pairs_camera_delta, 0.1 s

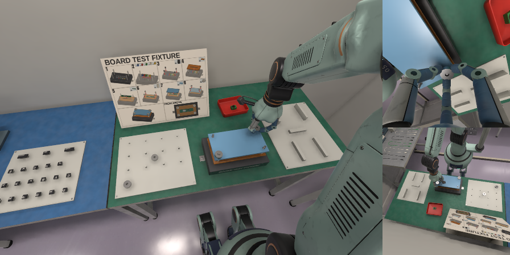R 252 2 635, 0 57 82, 79 -51 35, 20, tips 0 -17 146, 17 9 146, -15 10 145. Base. Head -10 56. Camera 643, 0 -56 -83

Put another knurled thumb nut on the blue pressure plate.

position x=+1 y=-1 z=+2 rotation rx=+0.5 ry=+17.2 rz=+24.6 grip=-15 thumb thumb_x=+1 thumb_y=+19 thumb_z=-10 index index_x=-28 index_y=-13 index_z=-19 middle middle_x=+24 middle_y=-11 middle_z=-15 | base forward=+0 left=+0 turn_left=+0.0
